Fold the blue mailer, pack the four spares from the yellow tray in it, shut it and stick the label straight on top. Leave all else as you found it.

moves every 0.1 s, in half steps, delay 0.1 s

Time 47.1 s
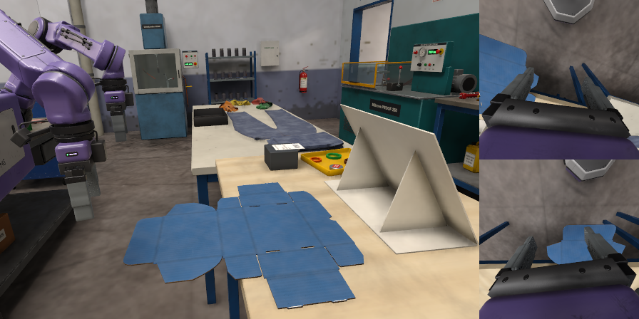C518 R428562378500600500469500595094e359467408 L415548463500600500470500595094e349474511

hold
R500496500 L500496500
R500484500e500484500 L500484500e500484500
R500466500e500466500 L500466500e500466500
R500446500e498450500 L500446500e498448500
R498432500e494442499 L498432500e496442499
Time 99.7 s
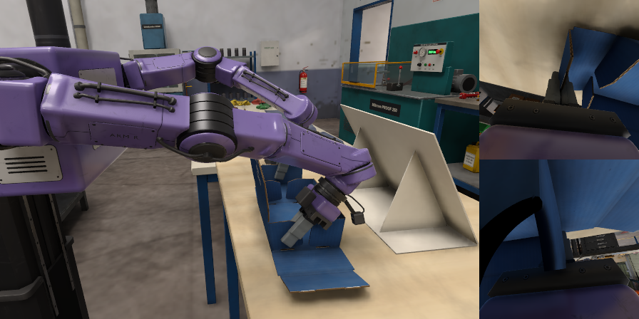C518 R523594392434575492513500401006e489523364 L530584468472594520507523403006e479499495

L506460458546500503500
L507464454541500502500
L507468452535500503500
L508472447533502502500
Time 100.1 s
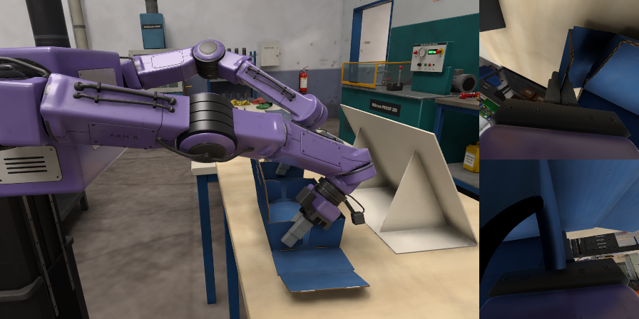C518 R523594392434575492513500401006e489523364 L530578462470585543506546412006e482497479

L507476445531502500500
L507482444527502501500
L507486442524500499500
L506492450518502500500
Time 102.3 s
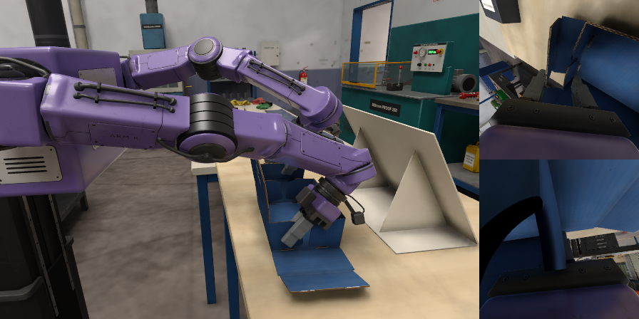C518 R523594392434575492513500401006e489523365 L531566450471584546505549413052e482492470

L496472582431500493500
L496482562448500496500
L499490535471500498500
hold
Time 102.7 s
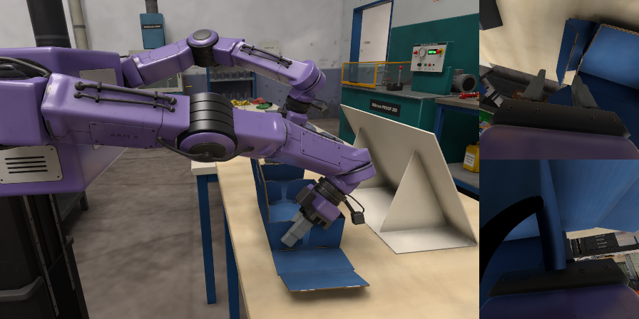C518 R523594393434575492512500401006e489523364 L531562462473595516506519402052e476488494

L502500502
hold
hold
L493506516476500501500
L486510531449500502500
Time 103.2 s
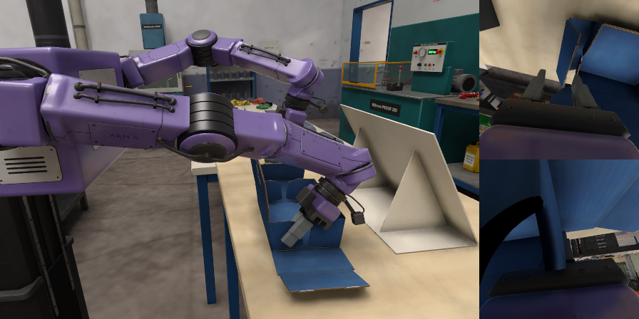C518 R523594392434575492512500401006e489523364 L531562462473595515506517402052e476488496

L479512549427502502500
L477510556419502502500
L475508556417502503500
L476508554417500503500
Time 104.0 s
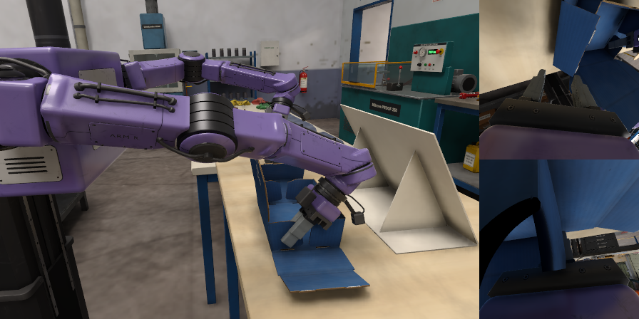C518 R523594392434575492512500401006e489523364 L524566477470577443505442419052e460506524

L504620438
L508600400
L510556398504506507500
L508520417509512516500
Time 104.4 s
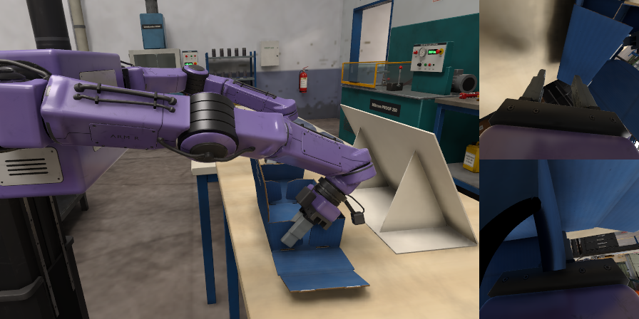C518 R523594392434575492512500401006e489523364 L524583468469572438505436423052e465515518

L506496440526512519500
L505488452544508516500
L506488458553502508500
L504488460552500504500
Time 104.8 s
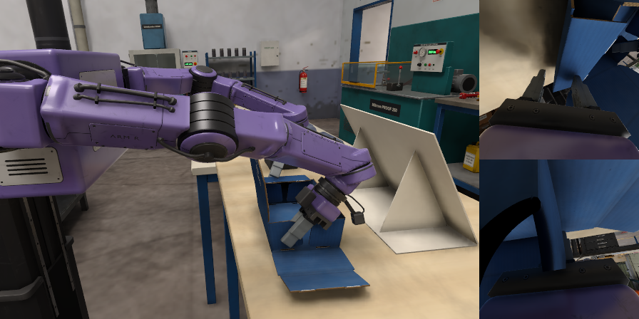C518 R523594392434575492512500401006e489523364 L524583458459577450506448415052e473511508

L505490462537500503500
L504490460
L503488456509502506500
L505486452504502507500
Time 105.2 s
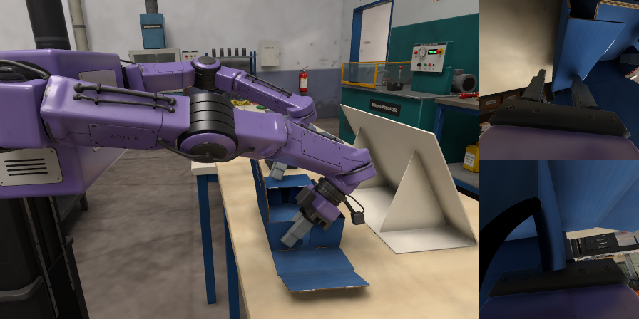C518 R523594392434575492512500401006e489523364 L525581452458584466506465407052e476506502

L504496458506502507500
L504510469511500504500
L503528483521500504500e517512462
L503542493529500502500
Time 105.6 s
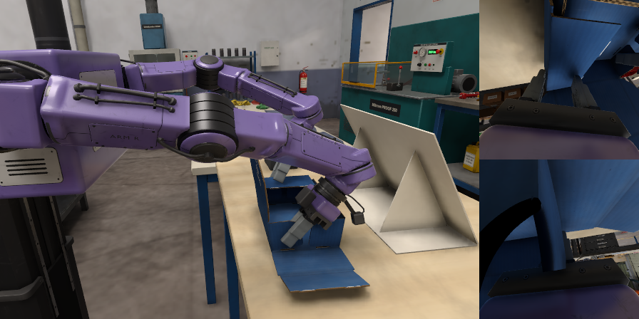C518 R523594392434575492513500401006e489523364 L525580446455584469507469405052e479506496

L502550502535500503500
L502552512537500503500
L500550522537500503500
L498548533535500501500
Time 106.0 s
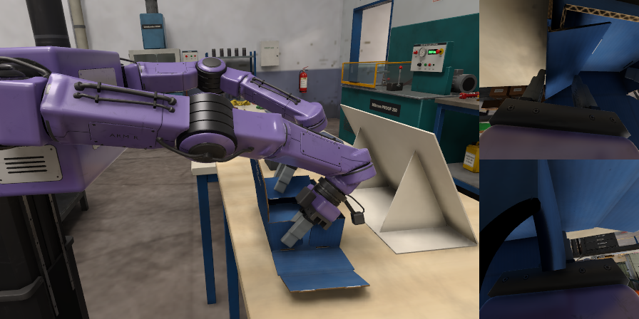C518 R523594392434575492512500401006e488523365 L525587446454587485507487401052e481509488

L500534529525500501500
hold
hold
hold
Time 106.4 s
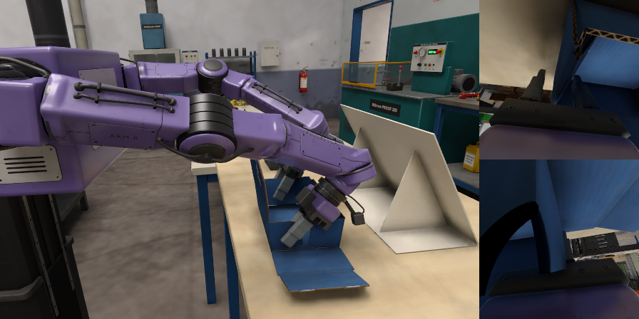C518 R523594392434575492512500401006e488523365 L525592449453588496507499400052e482510485

hold
hold
L501504504
hold
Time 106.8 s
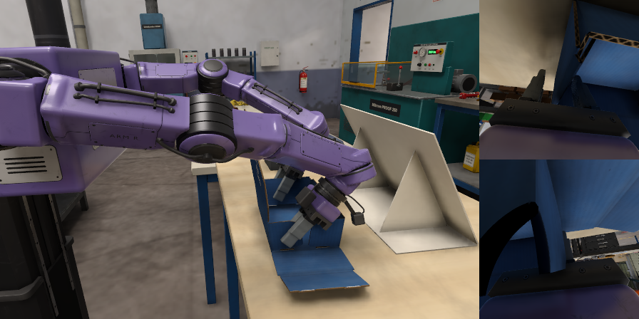C518 R523594392434575492512500401006e489523365 L525592449453588496507499400052e482510485

hold
hold
hold
L500502502500500500497
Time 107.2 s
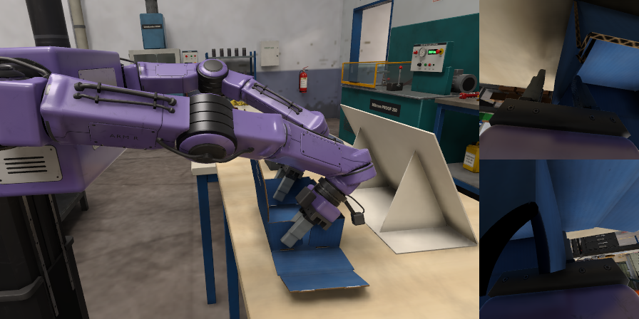C518 R523594392434575492512500401006e489523365 L525592449453588496507499400052e482510485

hold
L501502504502500500497
hold
L501502504502500502497
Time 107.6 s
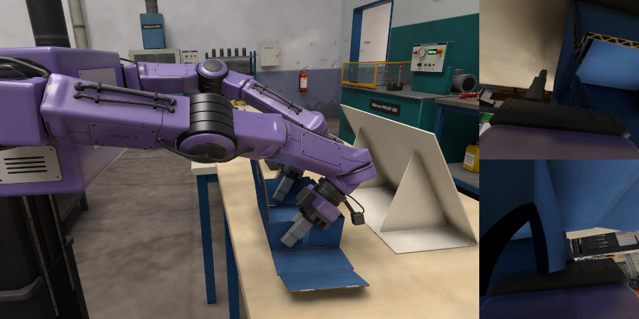C518 R523594392434575492512500401006e489523365 L525592449453588496507499400047e482510485

hold
L501500506500500502497
hold
L501500506500500500497
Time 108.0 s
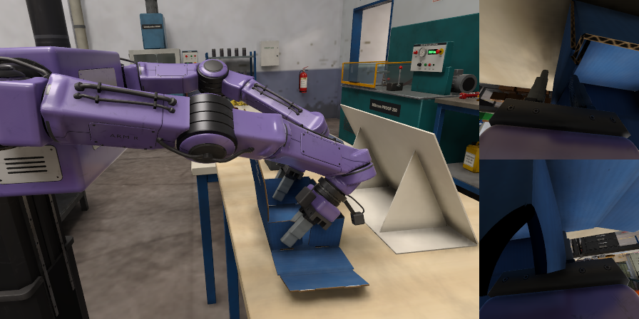C518 R523594393434575492512500401006e489523365 L525592449453588496507500400042e482510485

hold
L503500505502500500497
hold
L503500505502500500497
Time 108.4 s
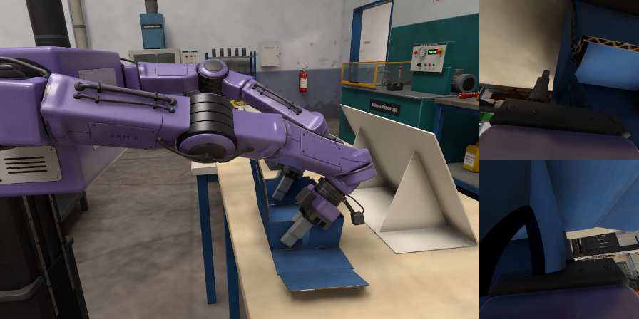C518 R523594393434575492512500401006e489523365 L525592449453588496507499400038e482510485

hold
L503500505502500500497
hold
L503500505502500500497
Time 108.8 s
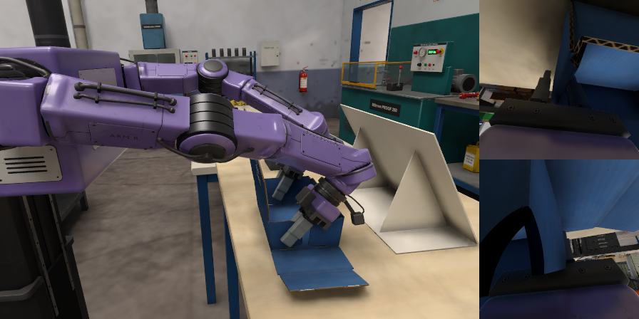C518 R523594393434575493512501401006e489523364 L525593449453588496507500400033e482510485

hold
L501500506500500500497
hold
L501500506500500500497
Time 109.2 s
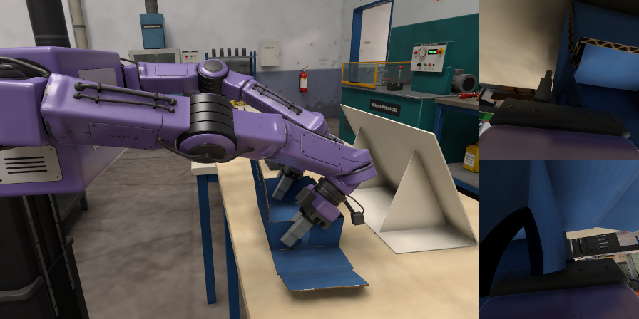C518 R523594393434575493512501401006e489523364 L525593449453588496507499400028e482510485

hold
L503500505502500500497
hold
L503500505502500500497
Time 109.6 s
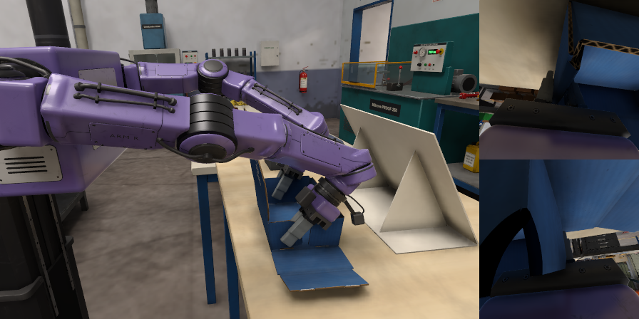C518 R523594393434575493512501401007e489523364 L525593449453588496507499400024e482510485

hold
L503500505502500500497
hold
L503498504502500500497
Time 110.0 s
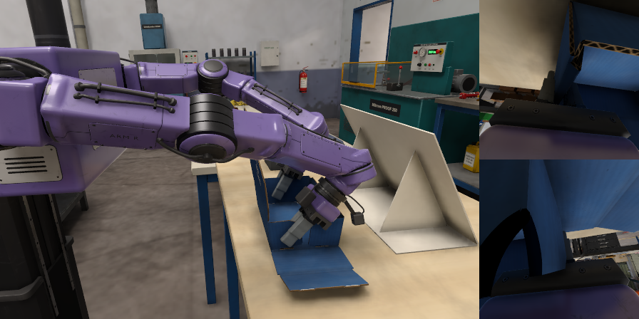C518 R523594393434575493511501401007e489523364 L525593449453588496507499400020e482510485

hold
L502498502500500500497
hold
L502500502500500500497
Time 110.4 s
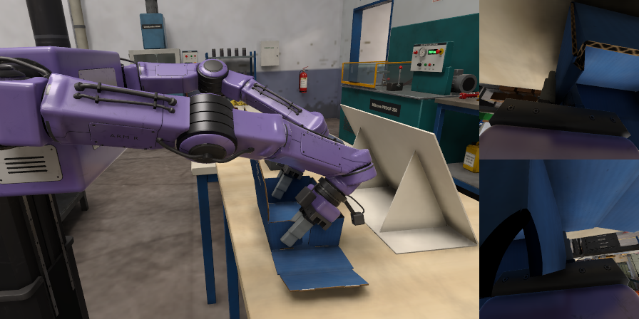C518 R523594393434575493511501401007e489523364 L525593450453588497507500400017e482510485

hold
hold
L502508500500500500497
L502516500
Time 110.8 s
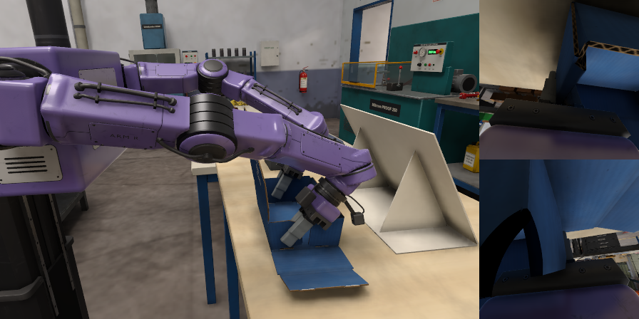C518 R523594393434575493511501401006e489523364 L525593450453588496507500400015e482510485

L502526500
L502530500
L502532498
L500536498
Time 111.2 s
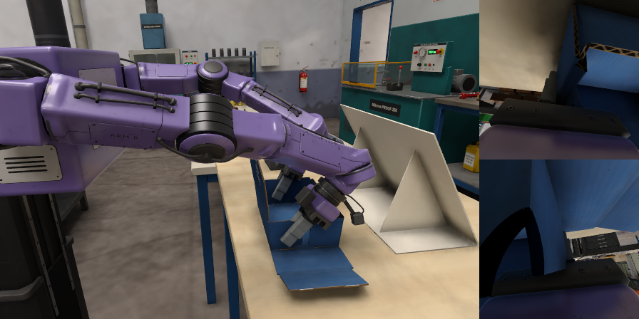C518 R523594393434575492511500401007e488523365 L525595450454589496507499400015e482512484

hold
hold
L498520498501500504500
hold
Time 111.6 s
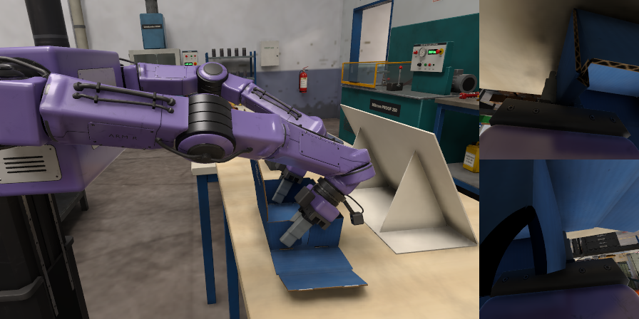C518 R523594393434575492511500401007e488523365 L525596450455589497507500400015e482512484

L498518498501500504497
L498518498
hold
L498518498499498506500
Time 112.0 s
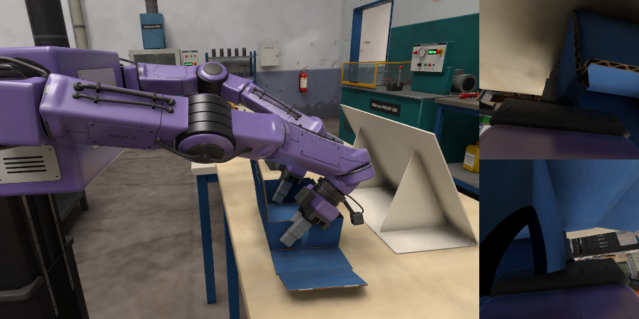C518 R523594393434575492511500401007e488523365 L526597450455589497506500400014e482512484

L497518496499498506496
L497520496499498506509
L497526496499498506497
L497528496499498506509
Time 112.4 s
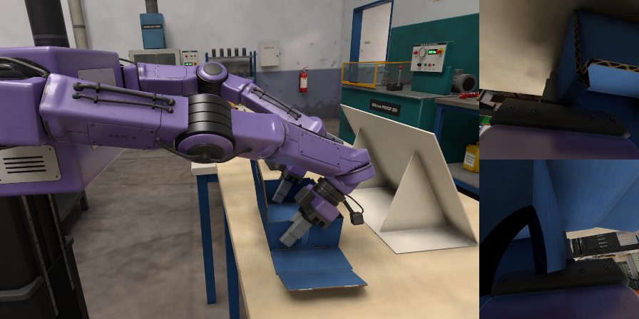C518 R523594393434575492511500401007e488523365 L526597450456590497506500400014e482512484

L497530496
L495530497
hold
hold
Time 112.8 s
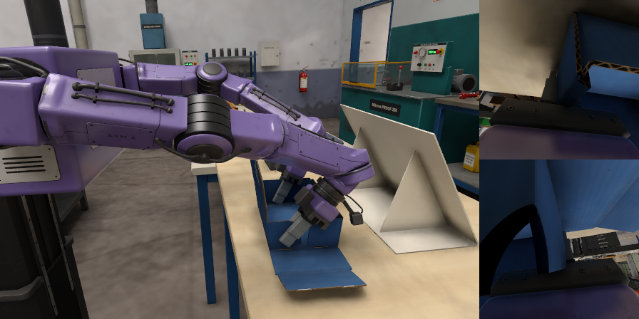C518 R522594393434575493511500401007e488524365 L526597450457590498506500400014e482512484

hold
L493524497
L493512497
L493500497
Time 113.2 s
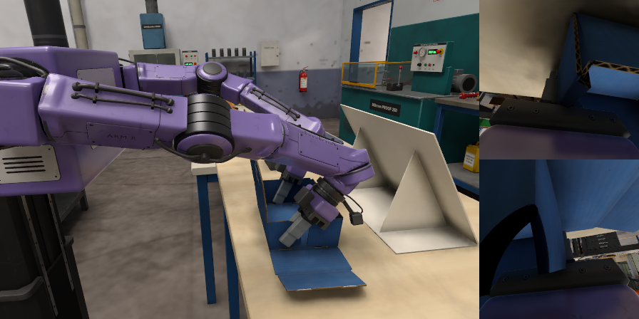C518 R522594393434575493511500401007e488523365 L526597450458591497506500400014e482512484

L493504497
L495514497
L496520499
L496524499
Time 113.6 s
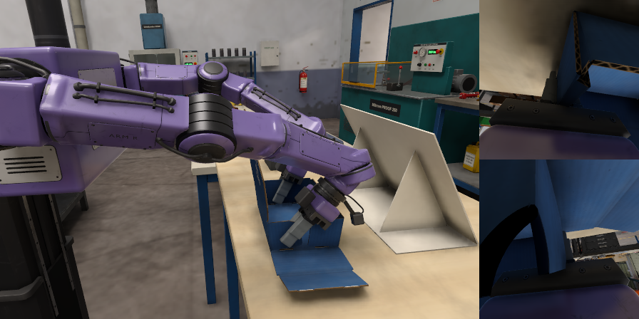C518 R523594393434575492512500401006e488523365 L526597450456590497507500400013e482512484

L496526499
L496528499
L496528499
L496528499
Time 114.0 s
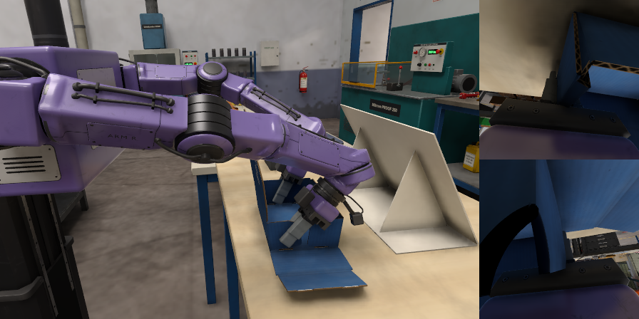C518 R523594393434575492511500401006e488524365 L526597450457590498506500400014e482512484

hold
hold
hold
L494526499
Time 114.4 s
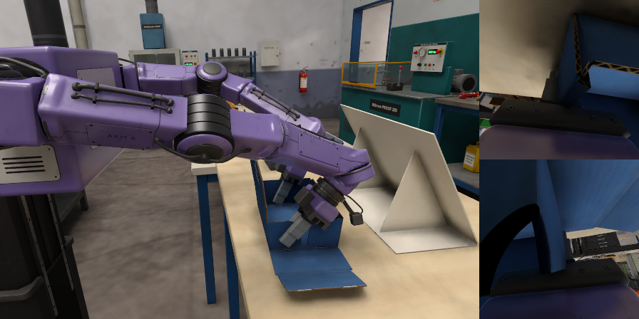C518 R522594393434575492511500401007e488524365 L526598450458591497506500400013e482512484

L494518499
L494502499
L494500499
L494508499
L496518499
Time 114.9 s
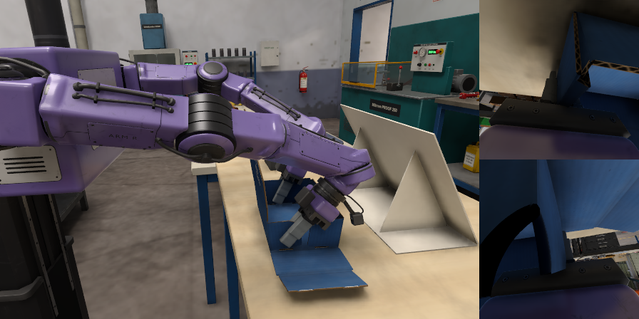C518 R523594392434575492512500401006e489523364 L526597450456590497507500400013e482512484

L496522499
L496526501
L496528501
L496528501
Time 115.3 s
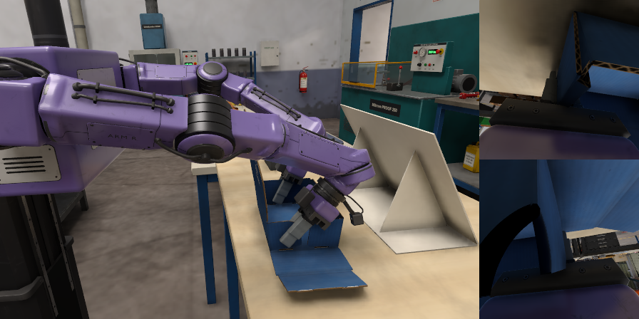C518 R523594392434575492512500401006e488524365 L526597450457590498506500400014e482512484

hold
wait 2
L494512499
L494500499
L494504499
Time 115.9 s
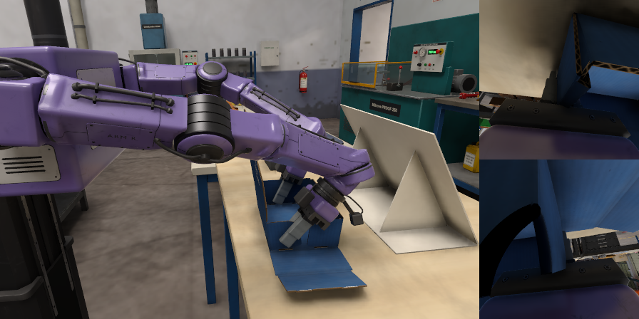C518 R523594392434575492512500401006e488523365 L526597450457590497506500400013e482512484

L496514499
L496520501
L496524501
L496526501
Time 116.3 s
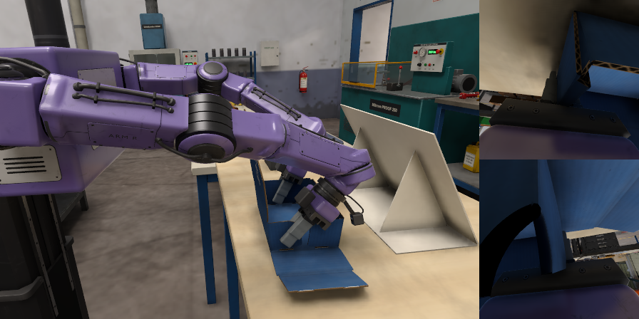C518 R523594392434575492512500401006e488523365 L526597450456590497506500400013e482512484

L496528501
L496528501
hold
hold
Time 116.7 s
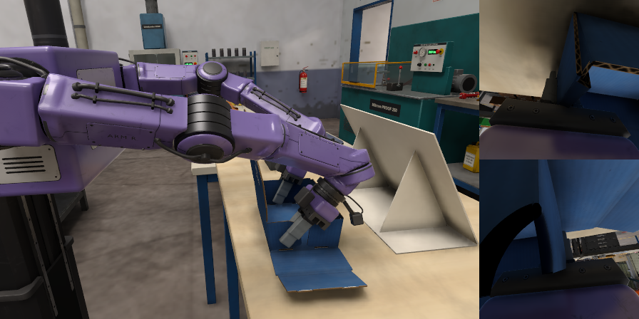C518 R523594392434575492512500401006e488524365 L526597450457590497506500400013e482512484

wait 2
L494510501498500513500
R504506497500498502500 L492498502e498510500
R506508499500498498500 L492496502e498508500
R508510498501498494500 L494498501e500510498
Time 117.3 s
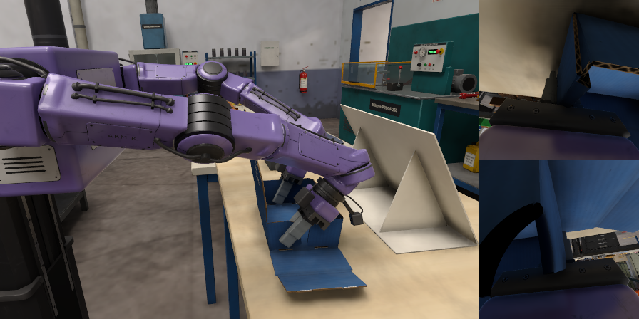C518 R523594392434575492512500401006e489523364 L526597450456590497506500400014e482512484

R508514498502498489500 L496500503499502506500e502508498
R508518498501498485500
hold
L500504502
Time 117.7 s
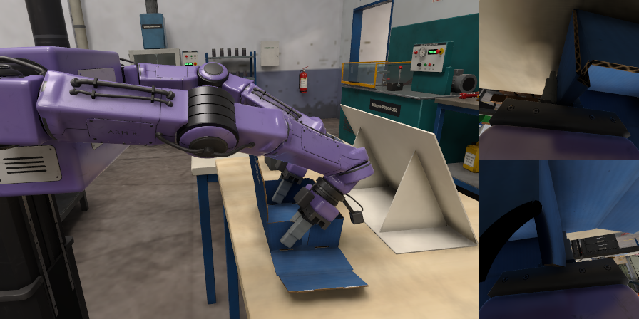C518 R523595392437577492513500401007e490518361 L525596450454589497506500400013e482512484

L500512502
L500520502
L500524502
L500528502
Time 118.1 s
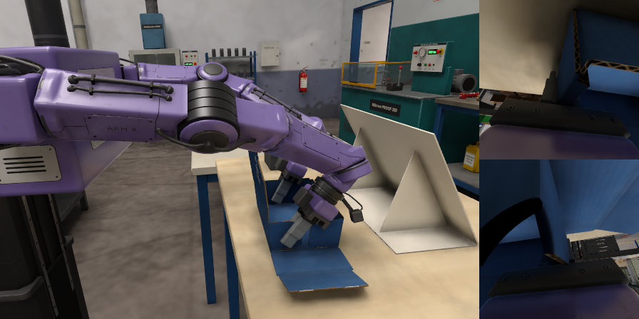C518 R523595392438578492513500401006e490518361 L525596450455589497506499400014e482513484

L500530502
L498530502
hold
R506514499 L496528503
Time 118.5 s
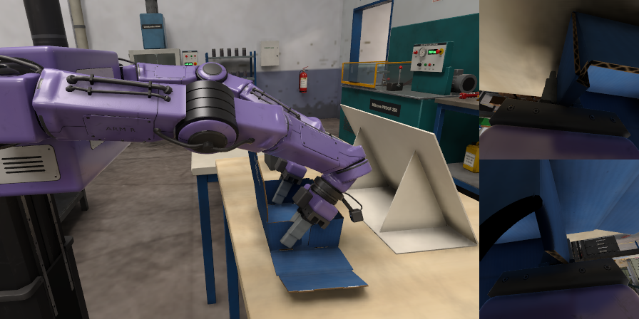C518 R523595392439578492513500401006e490518361 L525597450457590497506500400014e482512484

hold
hold
R504506499500500498540
R502500502500500498540
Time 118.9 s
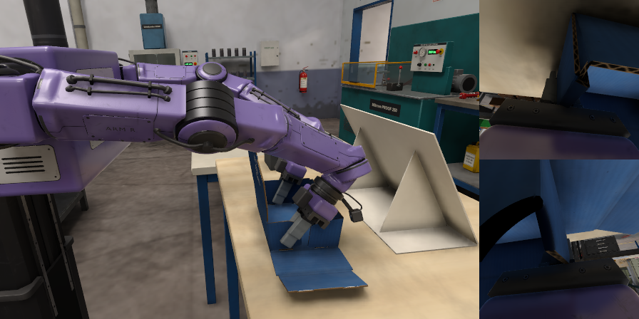C518 R523595392439578492513500401006e490518361 L526598450458591497506500400013e482512485

R502496502500500498540
R511488502499502496522
R521464502496514489500
R533434502491528477500
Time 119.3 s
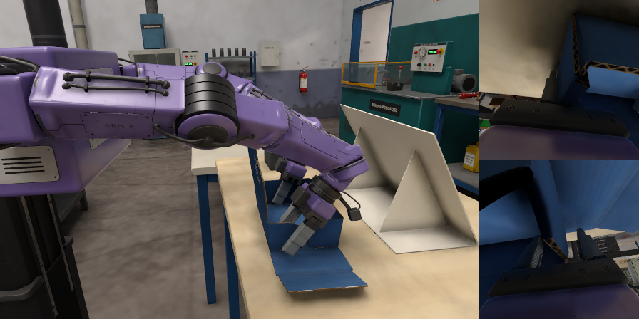C518 R522594392440579492512499401067e491514359 L526598450458591497506500400013e482512485

R539420500486546470500
R539426500481560467500
R533448503479572466500
R531466504477580466500
